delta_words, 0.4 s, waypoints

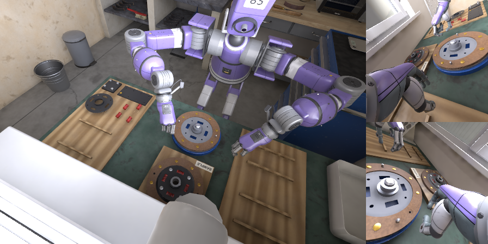R -11 667 454, -1 100 2, 22 2 -98, 10, tips 18 29 106, 18 65 108, 6 43 74, -10 41 66. L 296 658 352, 0 100 0, 93 0 36, 43, tips 14 -18 124, 23 -75 126, 6 -76 126, -10 -40 66. Base. Camera 730, 6 80 59, 100 -7 0

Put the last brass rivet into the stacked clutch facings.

R left 116 up 1 away 101 cw 2 open 1t500499500i500500500m500500500r500500500 L up 1 tipaway 0 open 1t500500500i500499500m500500500r500500500 B500500500
